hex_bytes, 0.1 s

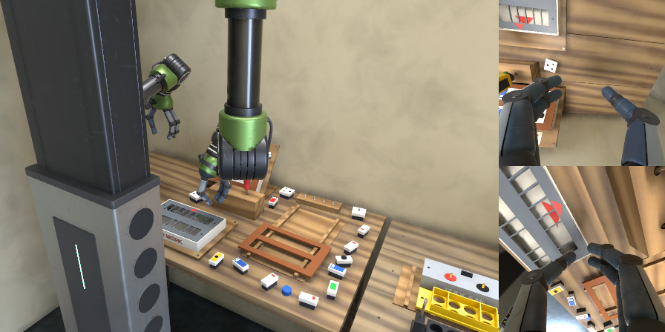R -91 564 984, 2 100 6, 79 -5 61, 17, tips 0 -18 146, 12 16 147, -12 16 147. L -289 425 1200, 0 100 0, -87 0 49, 60, tips 0 39 146, 12 -38 147, -12 -38 147. Base. Camera 676, 1 41 91, 100 -3 0

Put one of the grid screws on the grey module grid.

7DD8397ED7FF813858DFA80080080080080080080080080080080080080080080085E800800800800800800800800800800800800
